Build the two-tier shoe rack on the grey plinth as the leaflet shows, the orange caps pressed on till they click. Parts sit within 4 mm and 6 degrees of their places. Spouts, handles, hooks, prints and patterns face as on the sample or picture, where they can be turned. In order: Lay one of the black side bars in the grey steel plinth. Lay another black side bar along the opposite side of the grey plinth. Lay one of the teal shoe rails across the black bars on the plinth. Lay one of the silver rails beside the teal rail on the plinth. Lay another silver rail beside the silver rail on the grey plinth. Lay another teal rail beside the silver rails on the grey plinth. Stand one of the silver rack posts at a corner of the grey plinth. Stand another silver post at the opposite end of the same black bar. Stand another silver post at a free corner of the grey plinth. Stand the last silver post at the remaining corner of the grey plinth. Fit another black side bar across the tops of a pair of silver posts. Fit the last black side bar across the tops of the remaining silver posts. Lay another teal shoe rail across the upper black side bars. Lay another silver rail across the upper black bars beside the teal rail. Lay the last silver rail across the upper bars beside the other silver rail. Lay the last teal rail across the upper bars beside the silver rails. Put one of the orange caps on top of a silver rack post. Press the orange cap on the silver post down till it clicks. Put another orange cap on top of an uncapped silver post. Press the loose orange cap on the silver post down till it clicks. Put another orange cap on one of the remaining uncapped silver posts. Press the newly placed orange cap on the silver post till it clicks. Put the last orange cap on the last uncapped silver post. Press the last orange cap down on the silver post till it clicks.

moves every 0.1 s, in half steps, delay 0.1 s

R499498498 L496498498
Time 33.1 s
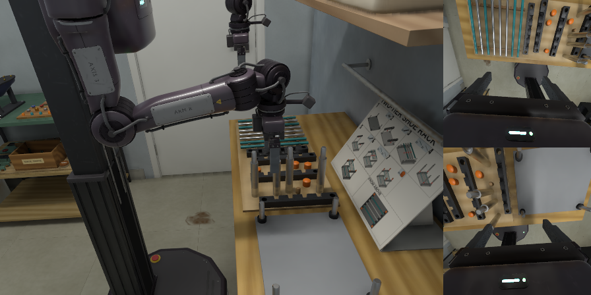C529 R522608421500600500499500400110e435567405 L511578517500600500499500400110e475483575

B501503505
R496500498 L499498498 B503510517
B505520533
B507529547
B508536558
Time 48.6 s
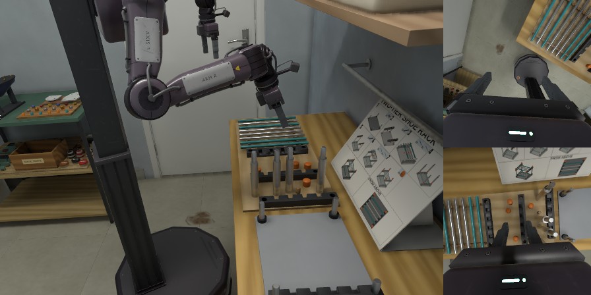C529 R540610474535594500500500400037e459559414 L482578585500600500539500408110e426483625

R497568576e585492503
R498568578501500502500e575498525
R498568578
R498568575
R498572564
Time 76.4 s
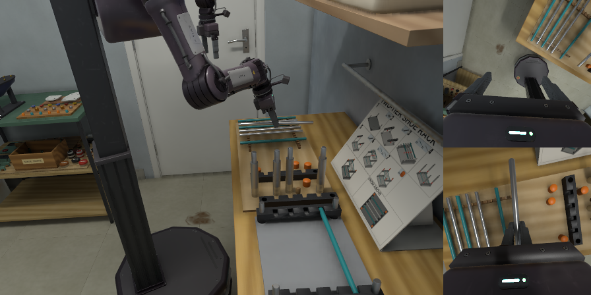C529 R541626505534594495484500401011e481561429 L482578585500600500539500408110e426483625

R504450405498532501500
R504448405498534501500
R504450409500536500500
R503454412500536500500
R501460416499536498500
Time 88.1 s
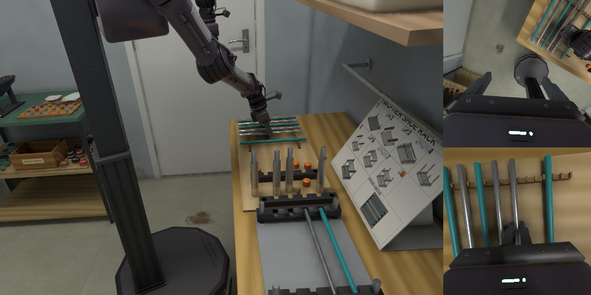C529 R540652540534594499500499400011e490557467 L482578585500600500539500408110e426483625

R499444470e510508446
R498436445500502500500
R500436421500508500500
R498444406498514501500
R498446399498520501500
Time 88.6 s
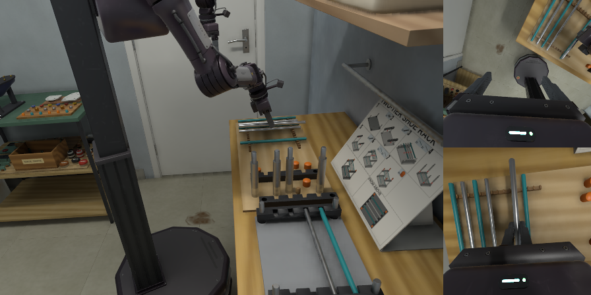C529 R539637527534594498496499400011e489560450 L482578585500600500539500408110e426483625

R498448399500524500500
R497450397499528498500
R497450397499532498500
R499448396500534500500
R499450396498536501500
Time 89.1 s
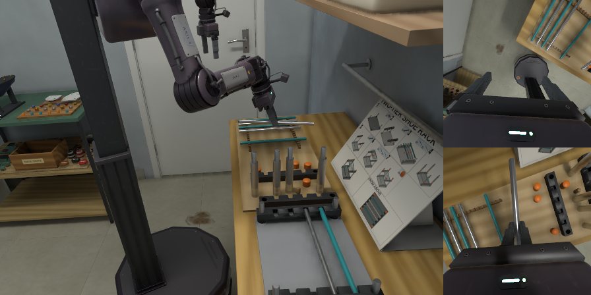C529 R539621497532594489468500405011e476561425 L482578585500600500539500408110e426483625

R496452400498538501500
R496454403500538500500
R496462407499538498500
R496470407497538499500
R497478409498538501500e458500492
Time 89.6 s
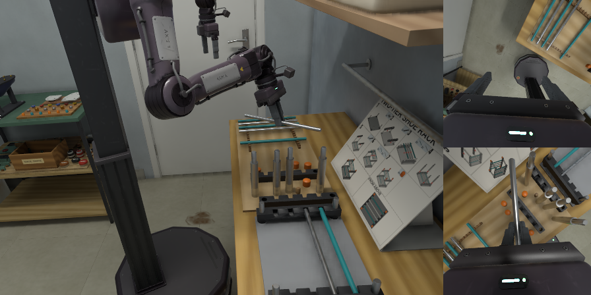C529 R538610471527594478437500422011e462560416 L482578585500600500539500408110e426483625

R496484411500538500500
R494490411500538500500
R494494411500538500500
R495498410499536498500
R494498408499536498500
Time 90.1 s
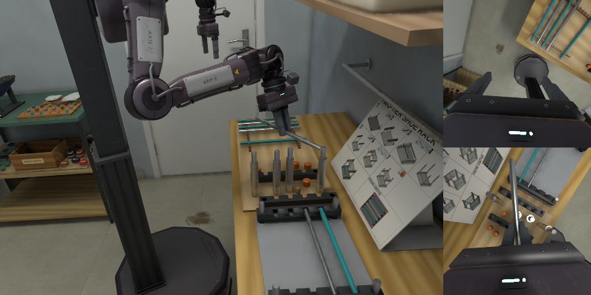C529 R537607446517594470413500450011e450559415 L482578585500600500539500408110e426483625

R495500405500536500500
R495502401498538501500
R494502396497536499500
R494504392499534498500
R495516394500530500500
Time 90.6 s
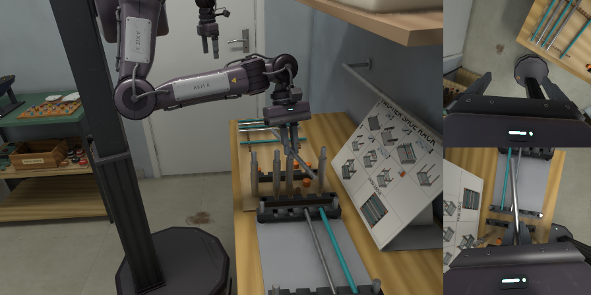C529 R536608418506594466401500483011e443560419 L482578585500600500539500408110e426483625

R495532398500526500500
R497554409497520499500
R499570419497514499500
R498580427
R498584434502502499500
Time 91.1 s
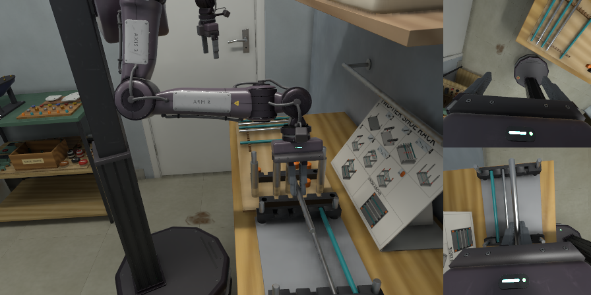C529 R535624393499594465400499500011e446562423 L482577584500600500539500408110e426483625

R498586441e525504499
R500582449
R499564468499498498500
R500544488
R499522498
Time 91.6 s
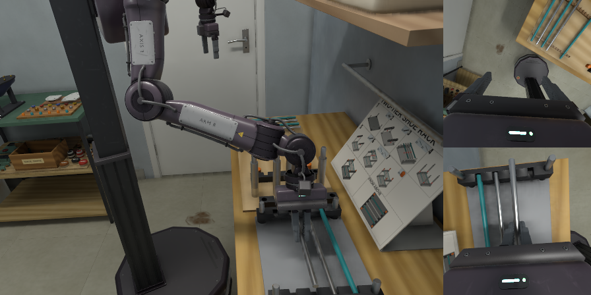C529 R535644382500594466400500500011e452562422 L482577584500600500539500408110e426483625

hold
R499498503
hold
hold
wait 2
R499498503
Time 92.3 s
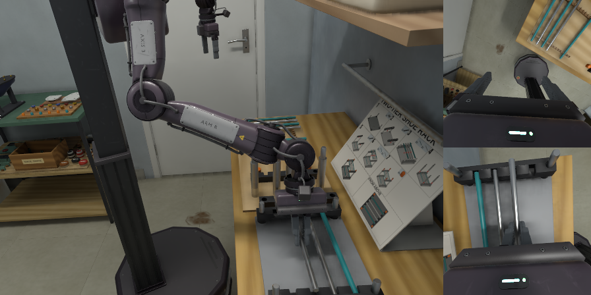C529 R535645382500594465400500500011e452562422 L482577584500600500539500408110e426483625

hold
hold
hold
R497506499
R497514502503500501500
R498516501
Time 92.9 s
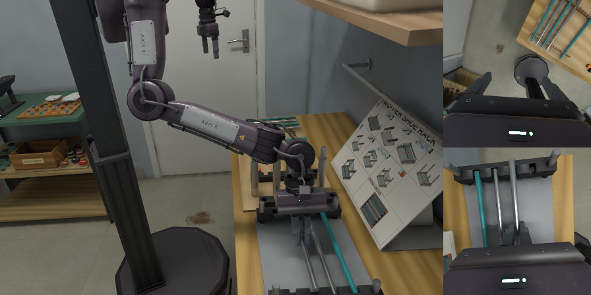C529 R535646383500594466400500500011e453563422 L482577584500600500539500408110e426483625

R498516501
R497516499
R497516499
R498510501
hold
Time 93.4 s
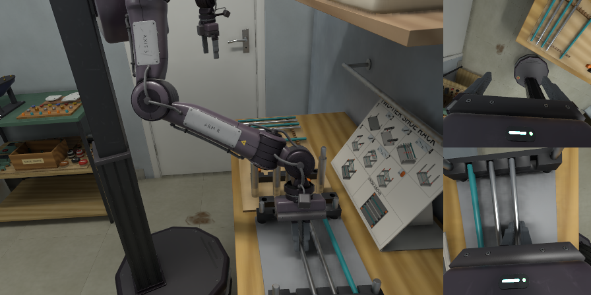C529 R535651383500594466400500500011e455563422 L482577584500600500539500408110e426483625

hold
hold
hold
R499500498500500500512
hold
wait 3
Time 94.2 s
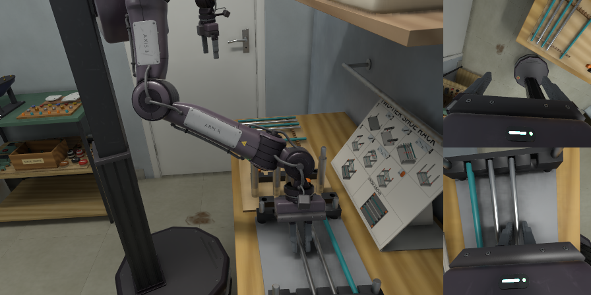C529 R535651383500594466400500500023e455563422 L482578584500600500539500408110e426483625

hold
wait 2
R498480501
R498460508
R498444532
R500436558500496500500
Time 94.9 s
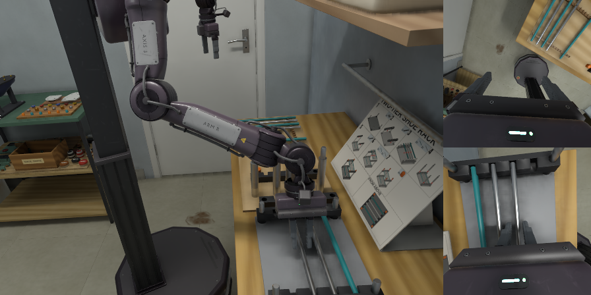C529 R535645384500594466400500500023e451563423 L482577584500600500539500408110e426483625

R502436578500488500500
R499440589500482500500
R500442593500478500500
R501442592500474500500
R503442591501468502500
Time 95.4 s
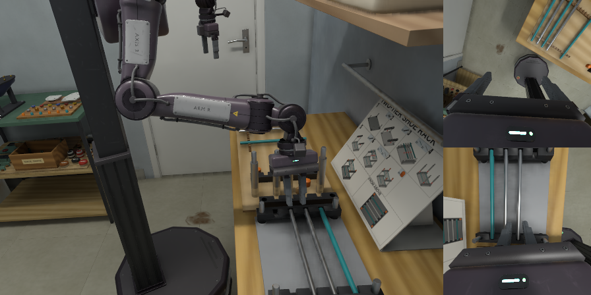C529 R536628408505594466401500485023e443560421 L482578585500600500539500408110e426483625

R505444590501464502500
R504448589500464500500
R503452584500464500500
R503464580500464500500
R503474580500462500500
